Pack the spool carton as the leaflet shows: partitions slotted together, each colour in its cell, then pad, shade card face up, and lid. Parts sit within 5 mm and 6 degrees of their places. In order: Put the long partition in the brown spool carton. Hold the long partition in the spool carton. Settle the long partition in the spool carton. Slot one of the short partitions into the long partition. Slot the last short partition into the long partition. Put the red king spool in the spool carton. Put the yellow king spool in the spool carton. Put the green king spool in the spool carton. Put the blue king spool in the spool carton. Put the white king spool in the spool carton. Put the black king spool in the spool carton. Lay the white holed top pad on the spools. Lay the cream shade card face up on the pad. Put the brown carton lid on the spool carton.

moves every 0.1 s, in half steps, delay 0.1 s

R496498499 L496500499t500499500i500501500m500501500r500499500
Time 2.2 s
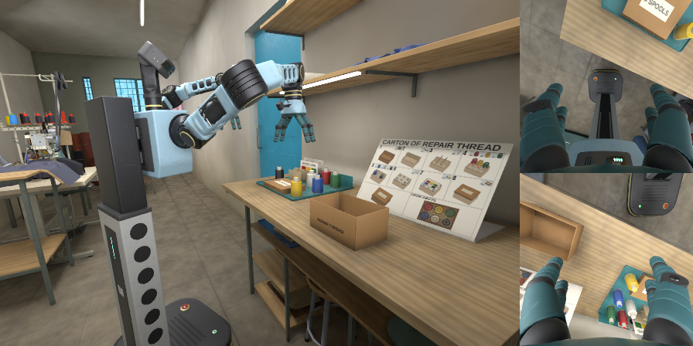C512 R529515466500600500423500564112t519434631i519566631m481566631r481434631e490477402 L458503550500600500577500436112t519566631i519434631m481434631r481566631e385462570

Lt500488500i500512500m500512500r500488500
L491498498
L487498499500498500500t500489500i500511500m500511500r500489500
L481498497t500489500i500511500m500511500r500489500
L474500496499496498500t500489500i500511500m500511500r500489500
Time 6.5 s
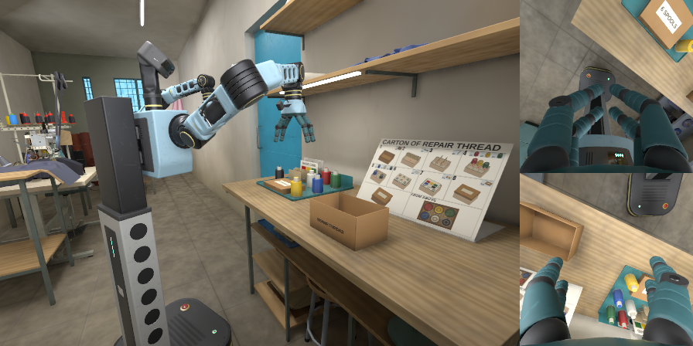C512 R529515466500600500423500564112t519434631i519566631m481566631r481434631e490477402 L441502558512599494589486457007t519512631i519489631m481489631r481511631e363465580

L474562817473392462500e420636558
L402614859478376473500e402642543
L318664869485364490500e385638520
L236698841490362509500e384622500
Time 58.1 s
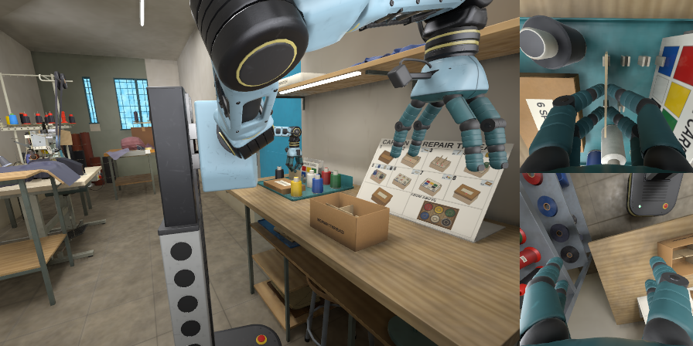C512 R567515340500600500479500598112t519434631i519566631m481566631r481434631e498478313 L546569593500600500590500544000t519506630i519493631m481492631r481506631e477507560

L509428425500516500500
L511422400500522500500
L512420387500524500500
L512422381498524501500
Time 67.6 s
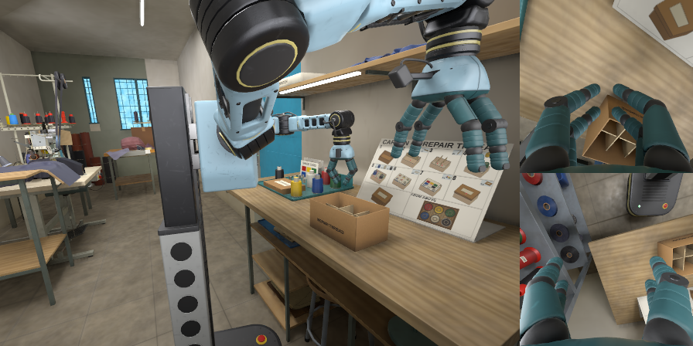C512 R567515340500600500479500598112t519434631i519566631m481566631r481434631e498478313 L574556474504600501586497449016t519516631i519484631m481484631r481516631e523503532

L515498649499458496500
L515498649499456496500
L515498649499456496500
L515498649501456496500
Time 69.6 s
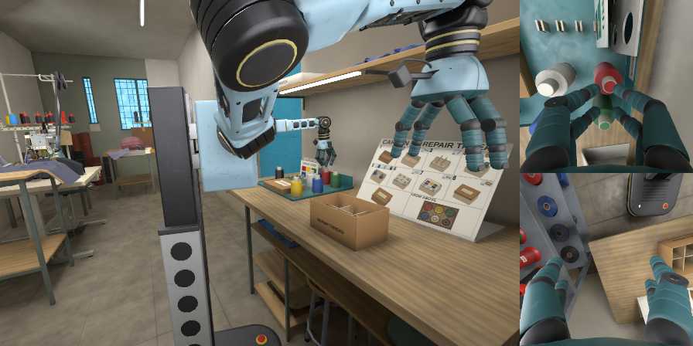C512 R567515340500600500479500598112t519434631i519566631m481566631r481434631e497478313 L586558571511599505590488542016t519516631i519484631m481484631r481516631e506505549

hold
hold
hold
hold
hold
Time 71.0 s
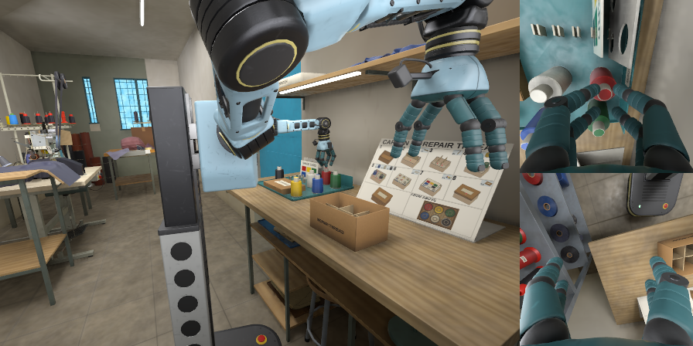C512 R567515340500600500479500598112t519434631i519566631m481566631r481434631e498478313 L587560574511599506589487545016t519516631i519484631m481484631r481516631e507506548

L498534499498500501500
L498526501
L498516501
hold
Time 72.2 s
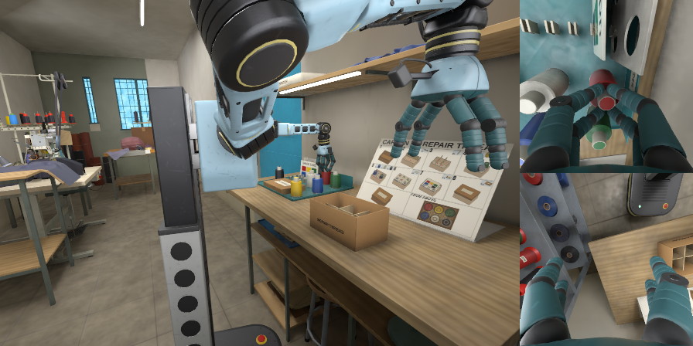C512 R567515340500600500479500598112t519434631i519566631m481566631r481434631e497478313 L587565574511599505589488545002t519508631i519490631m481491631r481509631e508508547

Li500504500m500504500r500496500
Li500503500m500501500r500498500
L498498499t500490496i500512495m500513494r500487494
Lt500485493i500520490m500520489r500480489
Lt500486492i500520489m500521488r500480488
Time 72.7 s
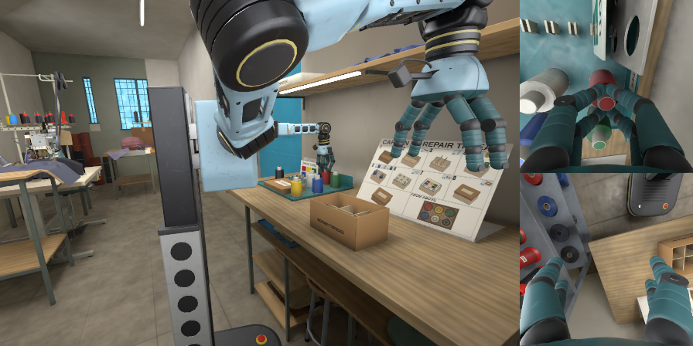C512 R567515340500600500479500598112t519434631i519566631m481566631r481434631e497478313 L587565574511599505589488545000t519504631i519493631m481494631r481506631e508508547

L498496499i500520489r500480489
L498490499t500485490i500524485m500524485r500476485
L498480499t500482489i500528482m500528482r500473482
L496456491
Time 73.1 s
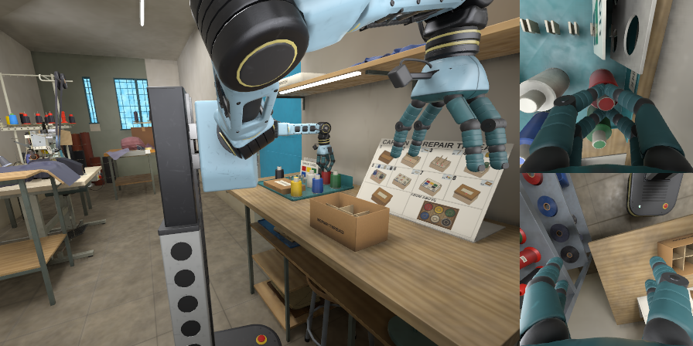C512 R567515340500600500479500598112t519434631i519566631m481566631r481434631e497478313 L587564573511599505589488545000t519503630i519493631m481495631r481505631e508508547

L492430479
L490402461
L487386443t500481489i500529481m500529480r500471481e482454511
L484390425t500479487i500532478m500532477r500468478
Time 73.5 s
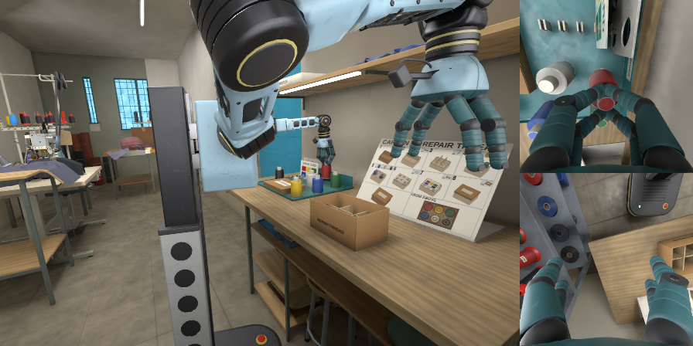C512 R567515340500600500479500598112t519434631i519566631m481566631r481434631e497478313 L586551569511599505588487545000t519503630i519494631m481495631r481505631e505503549

L482408408t500477485i500535474m500535473r500466474
L477438390t500476484i500536472m500536471r500464472
L475464374
L472482363
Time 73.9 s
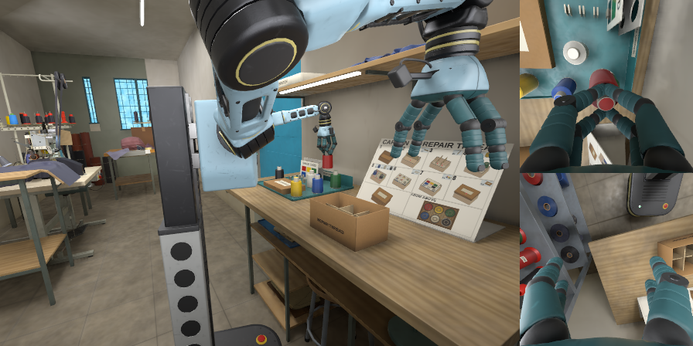C512 R567515340500600500479500598112t519434631i519566631m481566631r481434631e498477313 L583539552512599506588487545000t519503630i519494631m481495631r481504631e501498551

L472492354r500465472
L471498352
L471498350
L471500350e528494482
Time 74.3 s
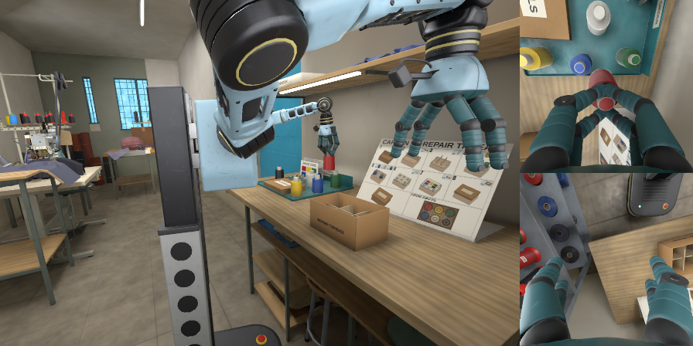C512 R567515340500600500479500598112t519434631i519566631m481566631r481434631e498477313 L579538528512599506588487545000t519503630i519494631m481495631r481504631e502499551

L471500350e537490476
L471500352
L471500352
L471502352
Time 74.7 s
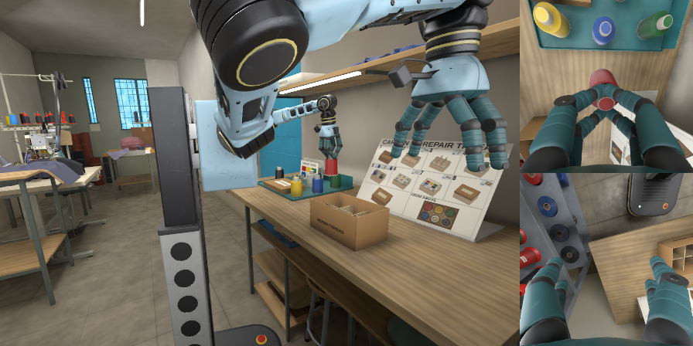C512 R567515340500600500479500598112t519434631i519566631m481566631r481434631e498477313 L574538504511599506588487545000t519503630i519494631m481495631r481504631e508497547

L471502352
L471502350
L471502352
L471502352
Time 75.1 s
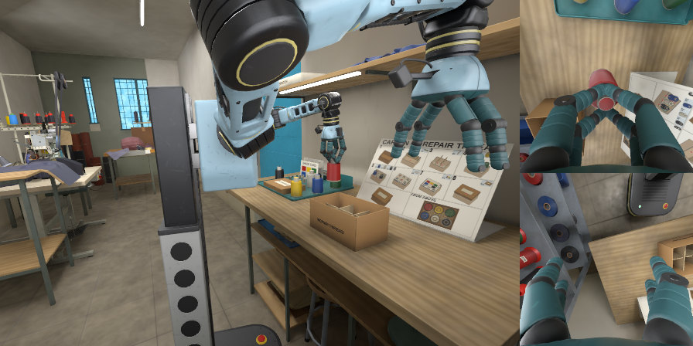C512 R567515340500600500479500598112t519434631i519566631m481566631r481434631e498477313 L570538483511599506588487545000t519503630i519494631m481495631r481504631e516496540

L471502352
L472502354
L473502360e552486399
L478500384
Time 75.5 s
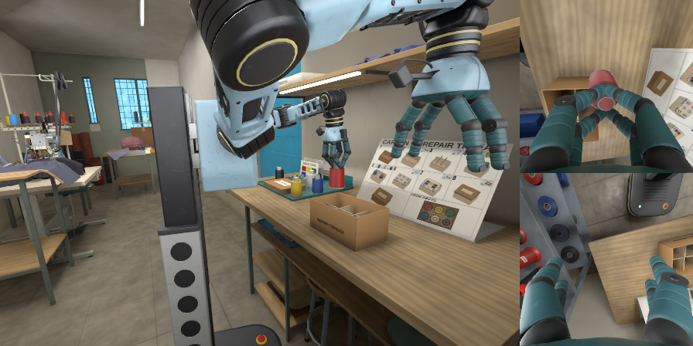C512 R567515340500600500479500598112t519434631i519566631m481566631r481434631e498477313 L566539455511599506589488545000t519503630i519494631m481495631r481504631e529495521

L481500414
L487500452
L492500479
hold
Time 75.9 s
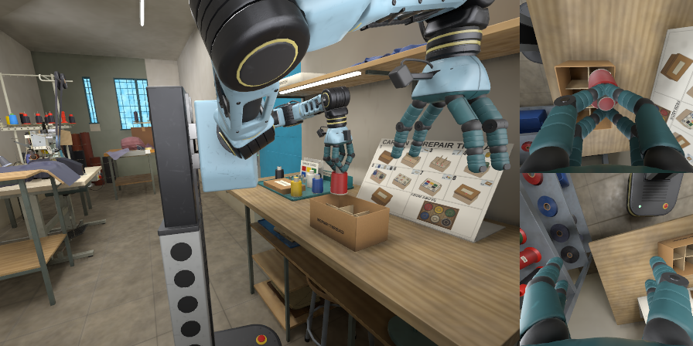C512 R567515340500600500479500598112t519434631i519566631m481566631r481434631e498477313 L563539444511599506589488545000t519503630i519494631m481495631r481504631e532493513

hold
hold
hold
hold
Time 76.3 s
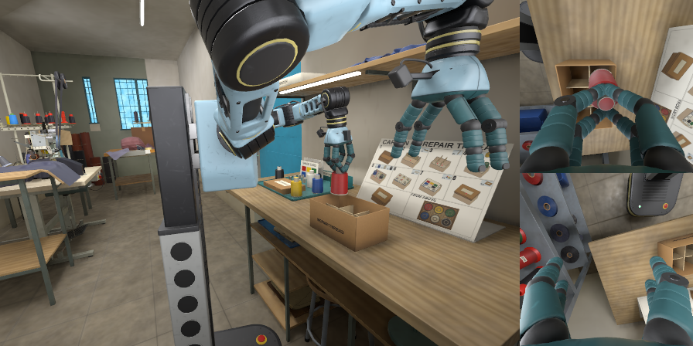C512 R567515340500600500479500598112t519434631i519566631m481566631r481434631e498477313 L563539444511599505589488545000t519503630i519494631m481495631r481504631e532493513

hold
L497498503
hold
L497498503
hold
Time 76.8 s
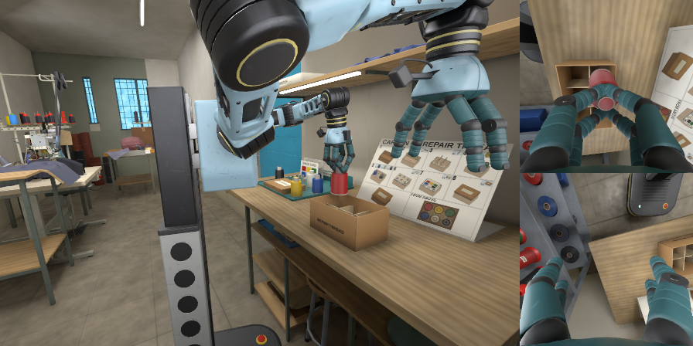C512 R567515340500600500479500598112t519434631i519566631m481566631r481434631e498477313 L563539444511599505589488545000t519503630i519494631m481495631r481504631e532493513

hold
L499498502
L499498504
L499502504
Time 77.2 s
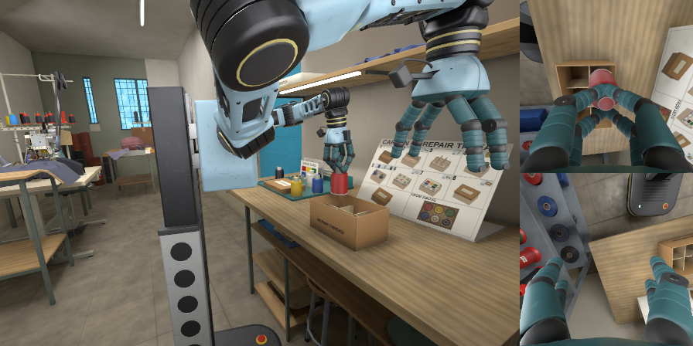C512 R567515340500600500479500598112t519434631i519566631m481566631r481434631e498477313 L563539444511599505589488545000t519503630i519494631m481495631r481504631e532493513

L500510506498502499500
L499534504
L499556502
L499574502500500500500
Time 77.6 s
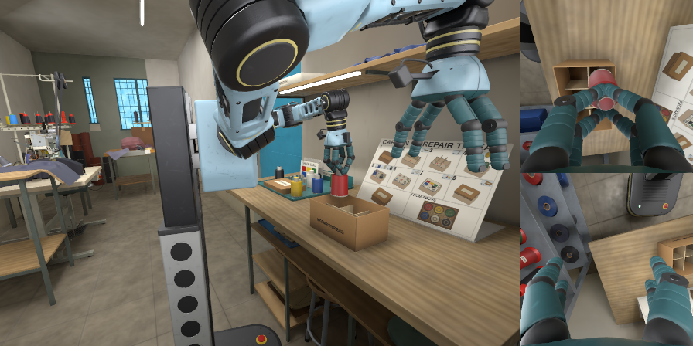C512 R567515340500600500479500598112t519434631i519566631m481566631r481434631e498477313 L564542445511599504589488544000t519503630i519494631m481495631r481504631e532494514

L497580503
L497582503
L496580501
L496568501
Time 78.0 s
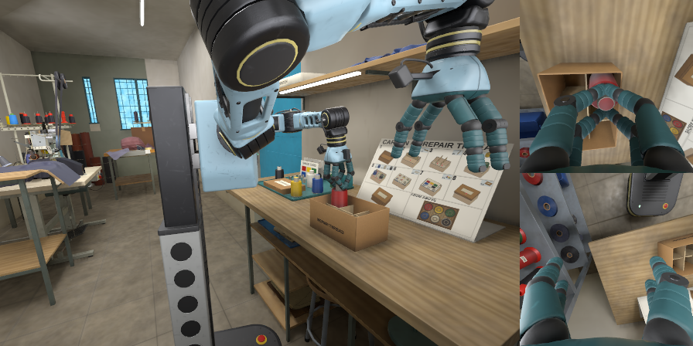C512 R567515340500600500479500598112t519434631i519566631m481566631r481434631e498477313 L564555445511599505589488544000t519503630i519494631m481495631r481504631e532500515

L496554501
L498536501
L498522501
L499510502
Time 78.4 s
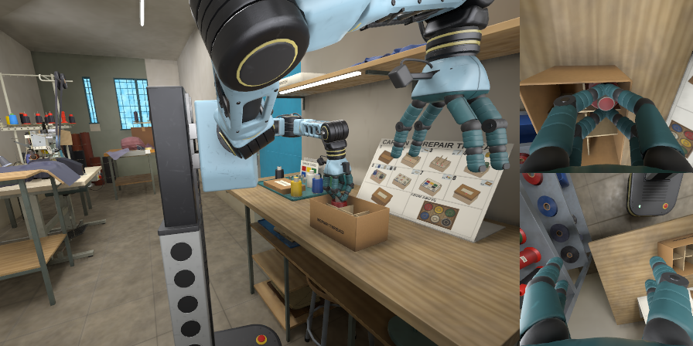C512 R567515340500600500479500598112t519434631i519566631m481566631r481434631e498477313 L564565445511599504589488544000t519503630i519494631m481495631r481504631e532505514

L497504503i500535473m500536472
Lt500483489i500528481m500528480r500473481
Lt500496497i500511494m500510494r500490494
Lt500506501i500497500m500496500r500504500
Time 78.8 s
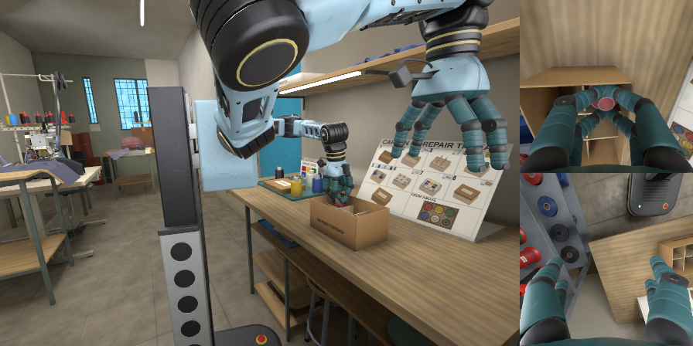C512 R567515340500600500479500598112t519434631i519566631m481566631r481434631e498477313 L564565445511599504589488544000t519504630i519494631m481495631r481505631e532506515

Lt500507501i500496500m500495500r500506500
hold
hold
hold
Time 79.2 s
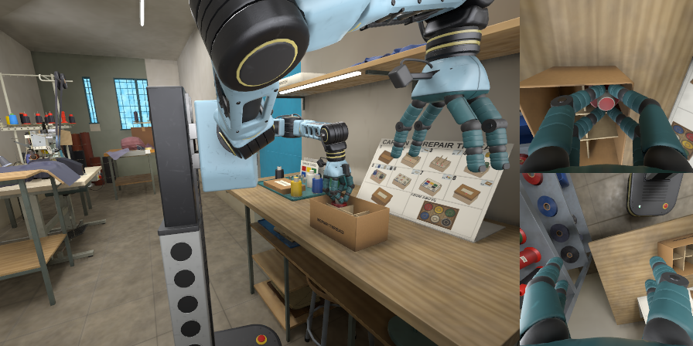C512 R567515340500600500479500598112t519434631i519566631m481566631r481434631e498477313 L564565445511599504589488544004t519510631i519491631m481491631r481510631e532506515

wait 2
L498492501t500502500i500498500m500497500r500502500
L498482501t500505500i500494500m500494500r500505500
L495456505
L491438519
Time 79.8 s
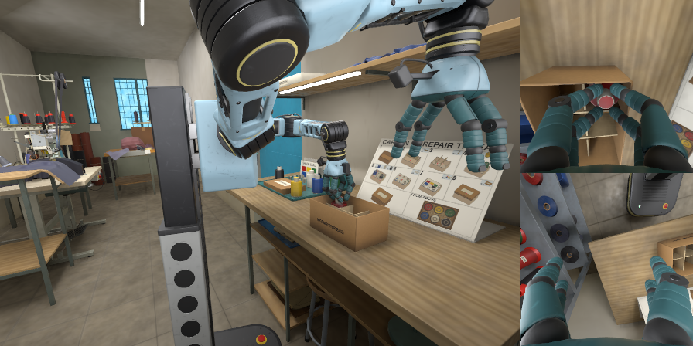C512 R567515340500600500479500598112t519434631i519566631m481566631r481434631e498477313 L564563445511599504589488544013t519515631i519486631m481486631r481514631e532505515

L481444555
L469466593
L460486622
L456494632
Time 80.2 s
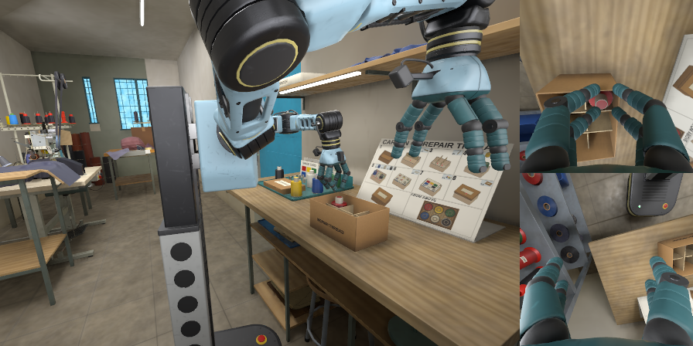C512 R567515340500600500479500598112t519434631i519566631m481566631r481434631e498477313 L560556457512599504589488544016t519516631i519484631m481484631r481516631e527502526

L455498634
L454498632
L454498632
L455498634
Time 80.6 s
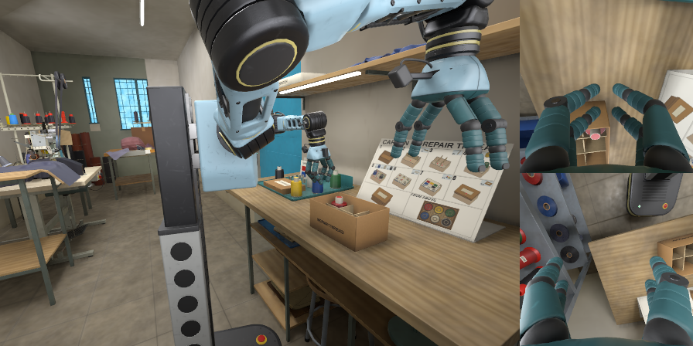C512 R567515340500600500479500598112t519434631i519566631m481566631r481434631e498477313 L553555478512599504589488544016t519516631i519484631m481484631r481516631e512502544

L455498636
L455498636
L453498634
L453498634
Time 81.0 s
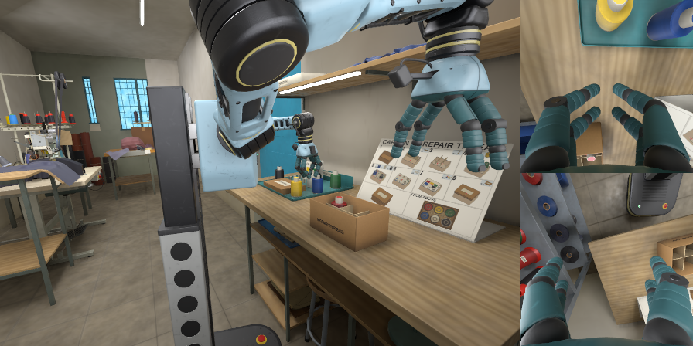C512 R567515340500600500479500598112t519434631i519566631m481566631r481434631e498477313 L547555500512599504589488544016t519516631i519484631m481484631r481516631e490503557

L455498634504498501500
L456502630
L465514602
L475524571502500501500
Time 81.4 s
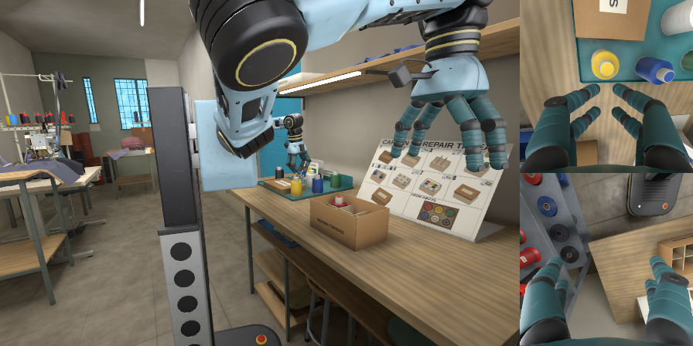C512 R567515340500600500479500598112t519434631i519566631m481566631r481434631e498477313 L540555521512599505589487545016t519516631i519484631m481484631r481516631e470503561

L487522537
hold
L497504503
hold
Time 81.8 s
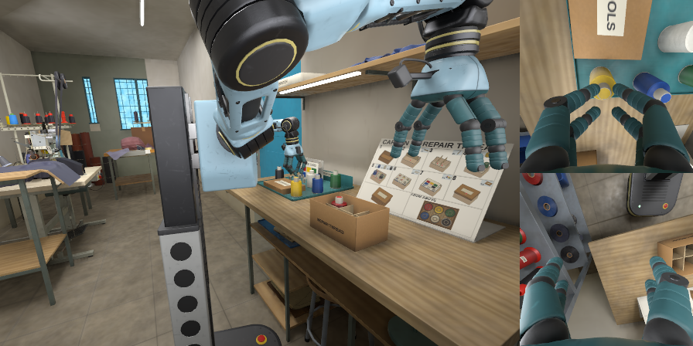C512 R567515340500600500479500598112t519434631i519566631m481566631r481434631e498477313 L539558526511599505589488544016t519516631i519484631m481484631r481516631e466504561

hold
hold
hold
L500500500
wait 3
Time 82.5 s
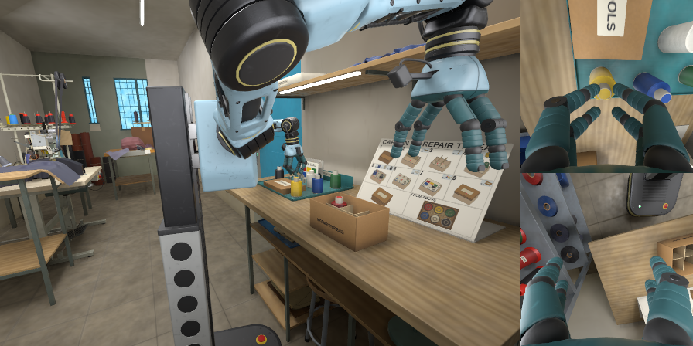C512 R567515340500600500479500598112t519434631i519566631m481566631r481434631e498477313 L539558526511599505589488545016t519516631i519484631m481484631r481516631e466504561

L498506499
L498514499
L498526499
L498534499
L498534501
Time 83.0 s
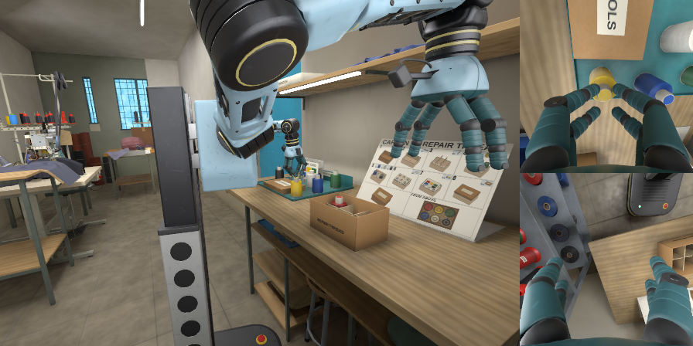C512 R567515340500600500479500598112t519434631i519566631m481566631r481434631e498477313 L538561525511599505589488544016t519516631i519484631m481484631r481516631e466504561

L498528501
hold
hold
hold
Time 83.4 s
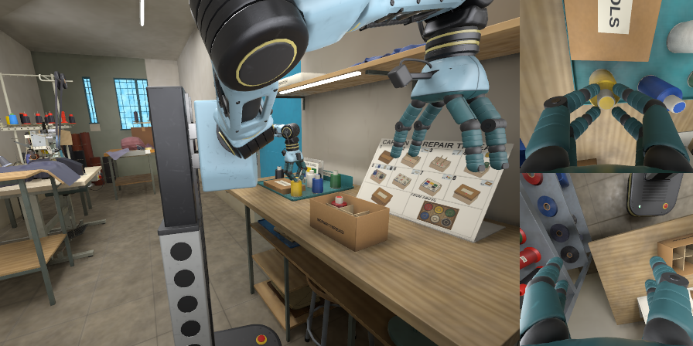C512 R567515340500600500479500598112t519434631i519566631m481566631r481434631e498477313 L539565526511599505589488544016t519516631i519484631m481484631r481516631e466505561

Lt500495500i500504500m500505500r500496500
hold
Lt500495500
Lt500495500i500504500m500505500r500496500
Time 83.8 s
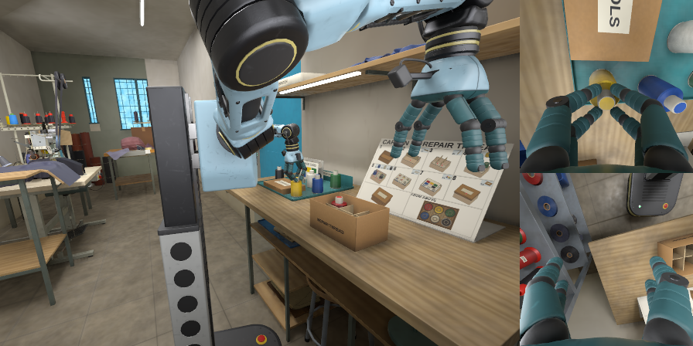C512 R567515340500600500479500598112t519434631i519566631m481566631r481434631e498477313 L539565525511599505589488544008t519511631i519487631m481488631r481512631e466505561

Lt500495500i500504500m500505500r500496500
Lt500495500i500504500m500505500r500496500
Lt500496500i500504500m500505500r500496500
Li500504500m500504500r500496500
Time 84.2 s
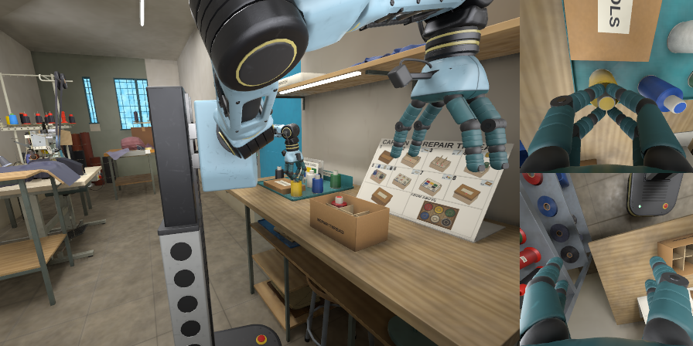C512 R567515340500600500479500598112t519434631i519566631m481566631r481434631e498477313 L539565526511599505589488544000t519506631i519491631m481493631r481508631e466505561

Li500504500r500496500
Lt500495498i500506498m500506497r500494498
Lt499488494i500516492m500517491r500484492
Lt499482490i500524486m500525485r500477486
Lt500481488i500528482m500528481r500473482
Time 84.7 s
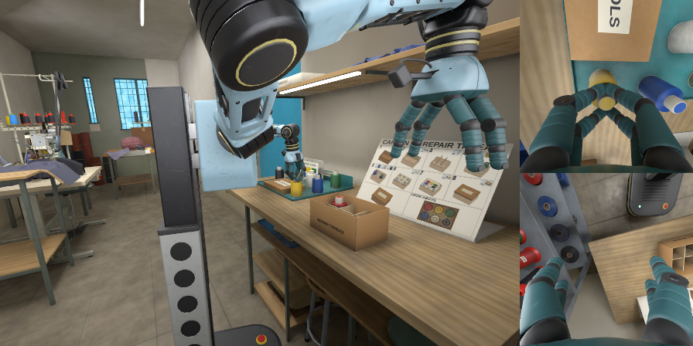C512 R567515340500600500479500598112t519434631i519566631m481566631r481434631e498477313 L538565526511599505589488544000t519505631i519493631m481495631r481507631e466505561

Lt500482489i500527483m500527482
Lt500482489i500528482m500528481
L498494499t500482489r500473482
L498488499t500481489i500529481r500472482
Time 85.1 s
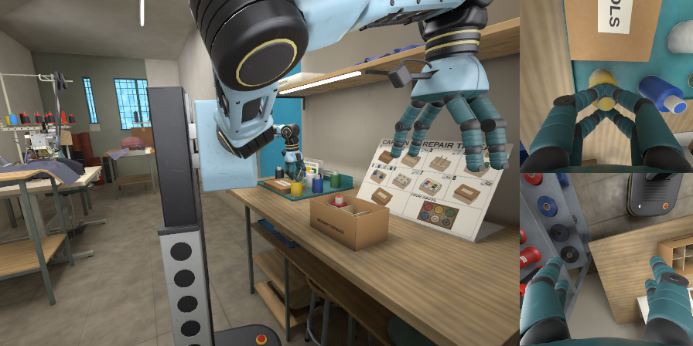C512 R567515340500600500479500598112t519434631i519566631m481566631r481434631e498477313 L539565526511599505589488544000t519503630i519493631m481496631r481506630e466505561

L500470492i500529480m500529479r500472480
L504450482t499480488i500530480m500530479r500471480
L513426462i500531479
Re500502500 L519408439t499478486i500532477m500532476r500469477e564478498
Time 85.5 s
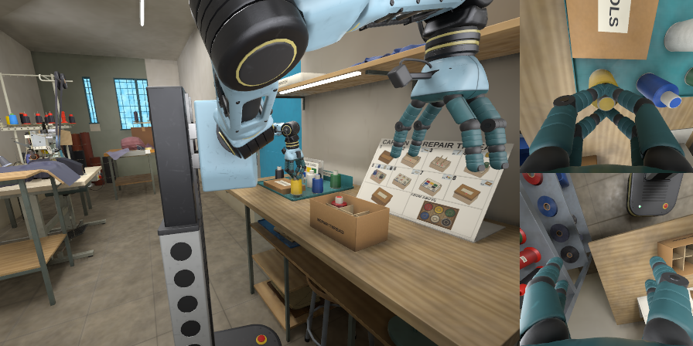C512 R567515340500600500479500598112t519434631i519566631m481566631r481434631e498477313 L539562524511599505589487545000t519503630i519493631m481496631r481505630e467505561

L525396423t500476484i500535473m500535472r500466473
L529396414
L531414405
L534438394
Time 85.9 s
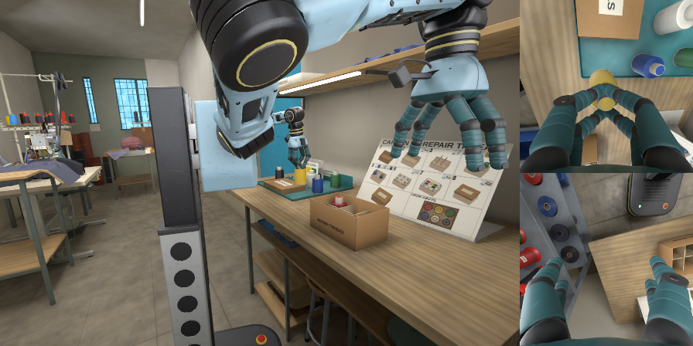C512 R567515340500600500479500598112t519434631i519566631m481566631r481434631e498478313 L543544512511599506589487545000t519503630i519493631m481496630r481505630e483499559

L539466382
L541484373e626472438
L542494369e620472429
L543498367
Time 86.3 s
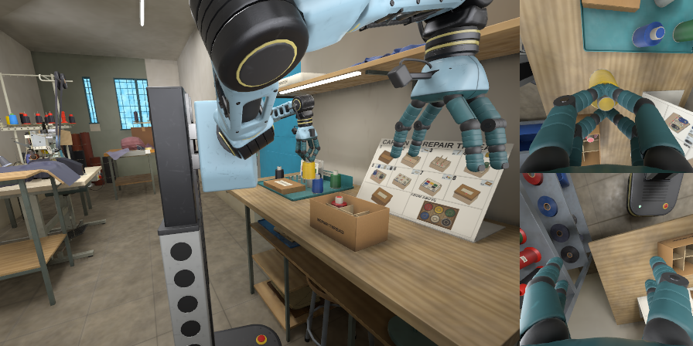C512 R567515340500600500479500598112t519434631i519566631m481566631r481434631e498478313 L549538495511599506589488545000t519503630i519493631m481496630r481505630e499496552

L543500367
L543502367
L543502367
L543502367
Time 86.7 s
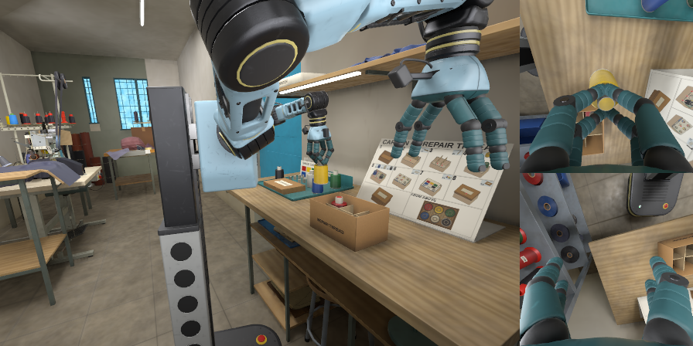C512 R567515340500600500479500598112t519434631i519566631m481566631r481434631e498478313 L557538470510599506589488545000t519503630i519493631m481496630r481505630e521492533

L543504367
L542504369
L542504371
L542502375
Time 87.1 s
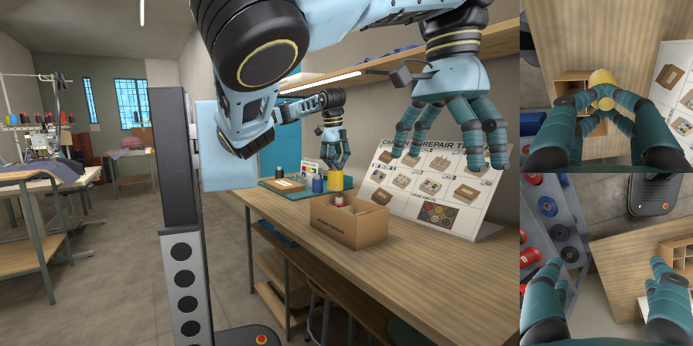C512 R567515340500600500479500598112t519434631i519566631m481566631r481434631e498478313 L564538450510599506589488545000t519503630i519493631m481496630r481505630e530491518

L533502398
L524502425
L514500459
hold
